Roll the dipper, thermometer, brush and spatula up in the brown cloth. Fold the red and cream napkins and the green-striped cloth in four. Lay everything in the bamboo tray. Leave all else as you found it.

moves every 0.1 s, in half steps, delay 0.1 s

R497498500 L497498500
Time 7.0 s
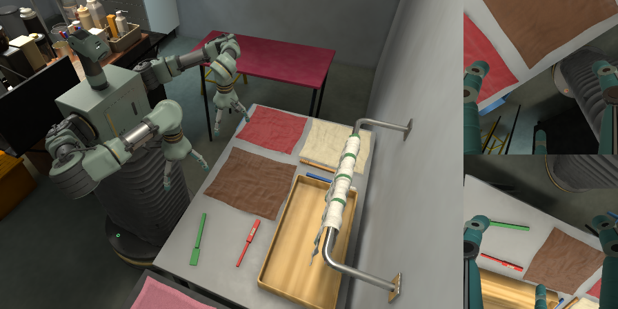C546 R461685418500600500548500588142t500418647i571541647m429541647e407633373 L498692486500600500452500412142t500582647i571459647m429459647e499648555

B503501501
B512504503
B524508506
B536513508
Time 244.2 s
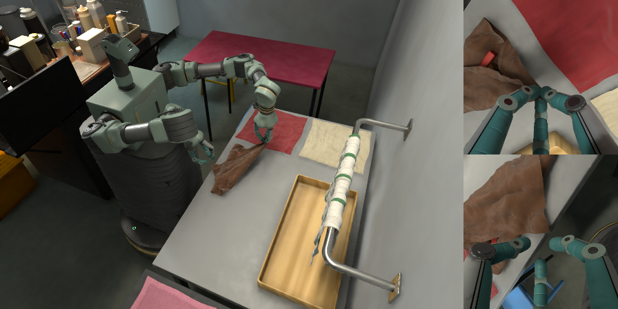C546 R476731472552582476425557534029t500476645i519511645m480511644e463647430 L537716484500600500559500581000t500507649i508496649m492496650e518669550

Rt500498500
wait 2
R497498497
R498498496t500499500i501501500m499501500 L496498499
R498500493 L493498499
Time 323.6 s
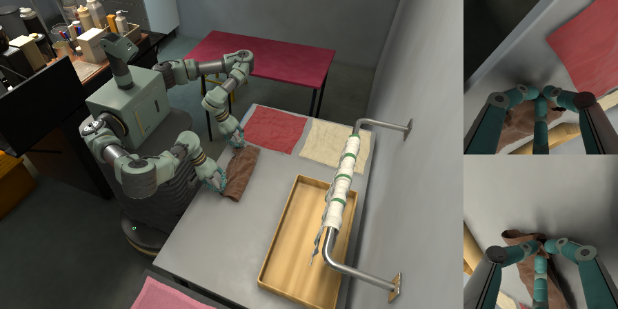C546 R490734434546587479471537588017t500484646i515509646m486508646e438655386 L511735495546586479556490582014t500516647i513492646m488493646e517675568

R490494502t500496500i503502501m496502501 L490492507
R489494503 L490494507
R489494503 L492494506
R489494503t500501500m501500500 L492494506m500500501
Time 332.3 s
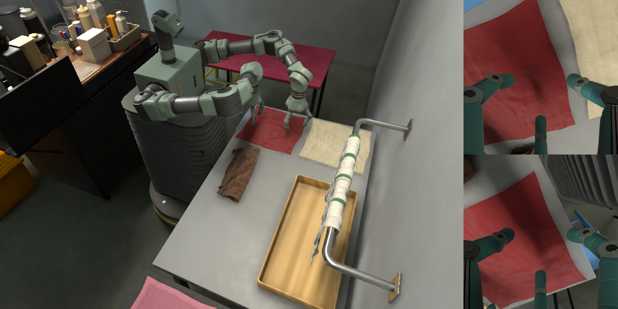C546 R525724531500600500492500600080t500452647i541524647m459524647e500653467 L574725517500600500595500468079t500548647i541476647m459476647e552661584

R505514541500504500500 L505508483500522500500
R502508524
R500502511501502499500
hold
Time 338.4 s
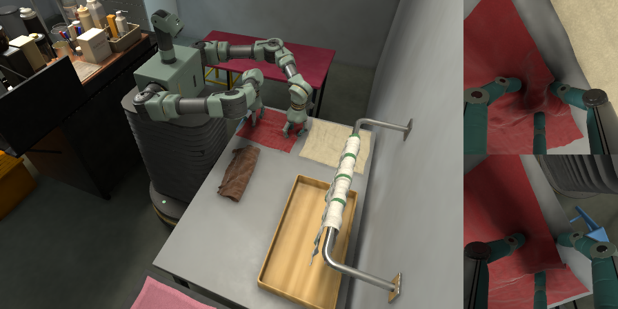C546 R527737538501600500495500600056t500468647i529517646m463520646e505662474 L574737514499600500589500455049t500522647i532480647m468479647e553668580

Rt500498500i496498500 Lt500494500i496504500m504505500
Ri496498500 Lt500494500m504504500
Ri496498500 Lt500494500i496504500m505503500
Ri496498500 Lt500494500m505503500
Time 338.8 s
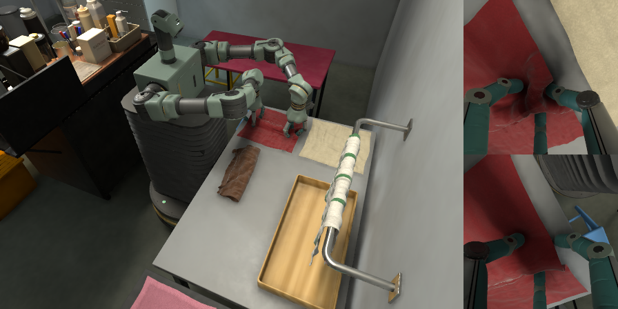C546 R527737538501600500495500600055t500466646i526515646m462520646e505662474 L574737514500600500589500455039t500515647i529481647m472483647e553668580

Ri496498500 Lt500494500i496504500m505503500
Ri496498500 Lt500494500i496504500m505504500
Ri496498500 Lt500494500i496505500
Ri496498500 L499502499t500494500i496505500m505504500
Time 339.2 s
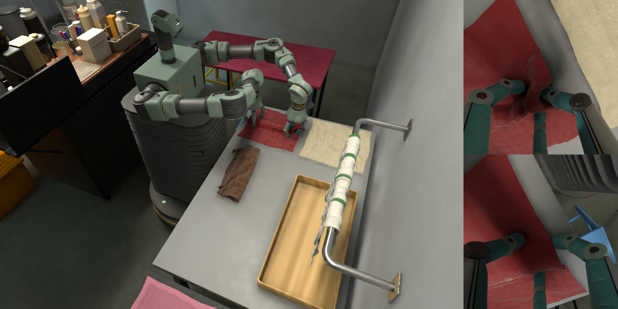C546 R527737538501600500495500600052t500466646i522512646m462520646e505662474 L574737514499600500589501455029t500508647i526482647m477485647e553668580

Ri496498500 Lt500494500i496505500m505504500
Ri496498500 L499504499t500494499i496505499m505505499
Ri496498500 Li496505499m505505499
Ri496498500 L500504500i495505499m505505499
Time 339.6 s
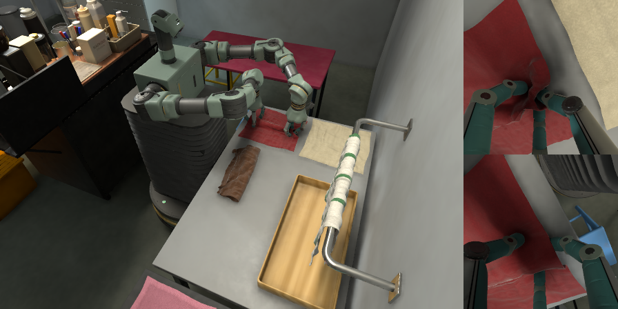C546 R528737538501600500495500600048t500466646i518510646m462520646e505662474 L574737514499600500589501455018t500501647i523485647m482487647e553668580

Ri496498500
Ri496498500 Lm504505500
Ri496498500 Li497503500
R494504500i496498500 Li497503500m499503500
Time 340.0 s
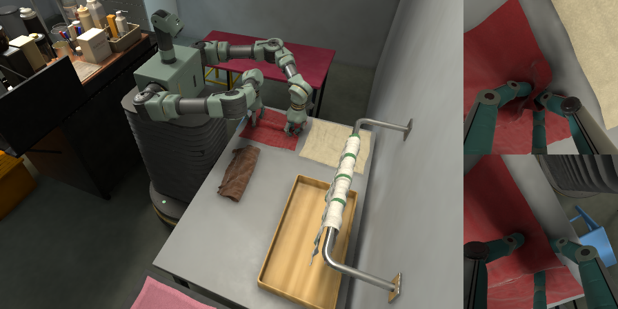C546 R528737538501600500495500600045t500466646i513508646m462520646e505662474 L574737513499600500589501454012t500500646i520488646m485488647e553669580

Ri496498500 Li496502500
Ri496498500 Li496502500
Ri496498500 L500504500i496503500
Ri496498500 Li496503500
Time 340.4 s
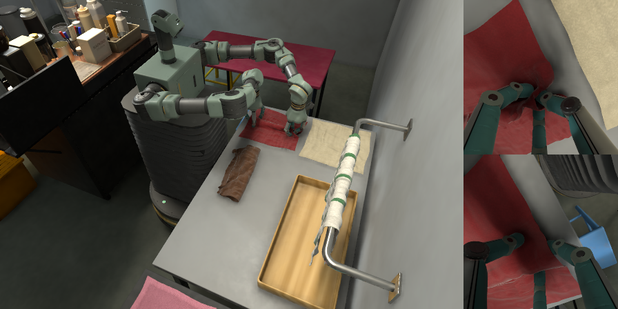C546 R528737538501600500495500600042t500466646i509506646m462520646e505662474 L574737514499600500589501454010t500500646i516490646m485488647e553669580

Ri496498500 Li496503500
Ri496497500 Li496503500
Ri496497500 Lt500498499i497503499m503505499
Ri496497500 Lt500494497i493505496m507507496
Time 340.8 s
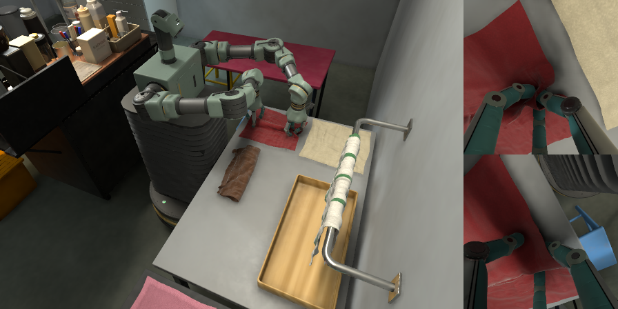C546 R527737538501600500495500600039t500466646i505503646m462520646e505662474 L574737514499600500589501455008t500500646i514491647m484488647e553668580

Ri496498500
Rt500503500i497499498m505499500 L499502499
Rt500506499i495497496m509497499 L499502499
Rt500506499
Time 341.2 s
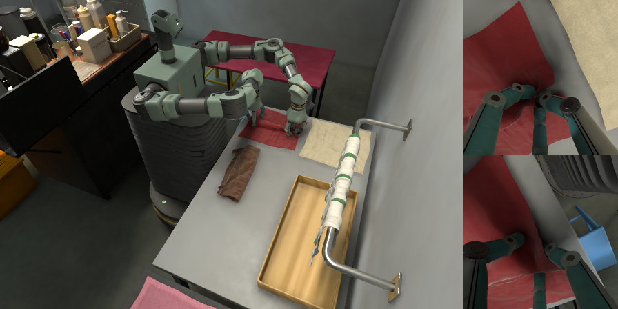C546 R527737538501600500495500600035t500467646i500500645m462519646e505662474 L574737514500600500589500455007t500499646i513490646m486491646e553668580

Rt500505499i496498498m509497499 L499504499
Rt500504499i497498499
Rm505499499
Rt500504499i498498499m504499499
R497504500t500503500i498499500m504499500
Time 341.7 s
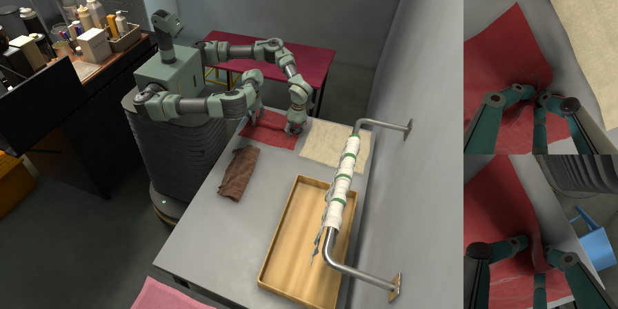C546 R527738538501600500495500600028t500473645i495497643m471515645e505662474 L574737514500600500589500455007t500498646i513490646m486490646e553668580

hold
Rt500502500i498499500m503500500
Rt500503500m503500500
hold
Rm503499500
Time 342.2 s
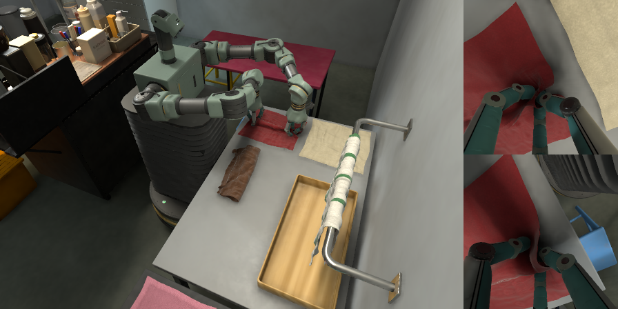C546 R528738538501600500495500600025t500477645i493496642m474514645e505662474 L574737514500600500589500455007t500498646i513490646m486490646e553669580

Rt500502500
hold
Rt500504499i498499498m505498499 L497502500t500494497i492507496m507506496
R497502500 Li491507496m508506496
R499502499t500504499 Lt500494496
R499502499m504499499 L497500500
R499502499 L496502502i491507495
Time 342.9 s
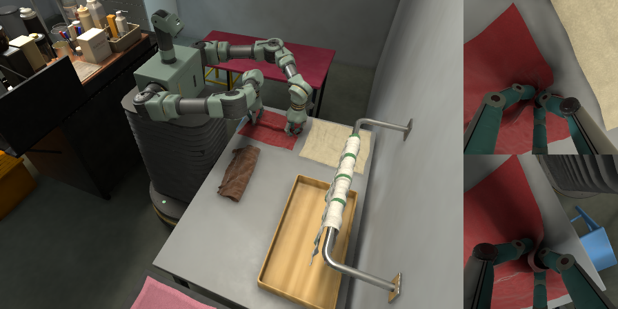C546 R528738538501600500495500600020t500480644i492495641m477512644e505662474 L574737514500600500589500455007t500498646i513490646m486490646e553668580

R499502499t500502500
R501502499 L496500502m508506496
hold
R501502499t500501500m501500500 L496502502
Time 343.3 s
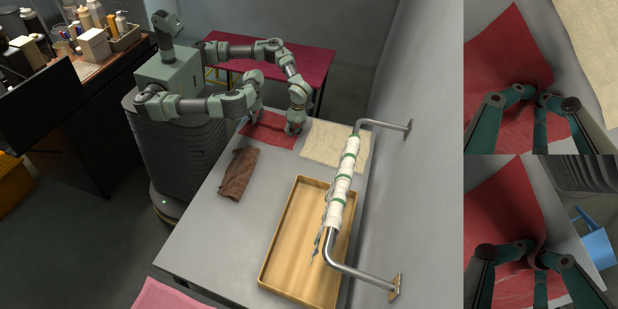C546 R528738538500600500495500600018t500482644i491496641m480511644e505663474 L574737514500600500589500454006t500499646i513491646m486491646e553668580

R501502499
R503502497m501499500 L496502502
hold
R503500497 L496502502
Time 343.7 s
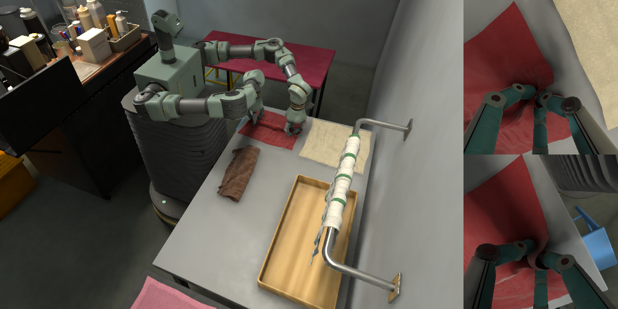C546 R528738538500600500495500600016t500483643i491496641m481511643e505663474 L574737514500600500589500454006t500499646i513491646m486491646e553668581

R503502497t500501501 L496502502
L494502503
R503502497m501500500
hold
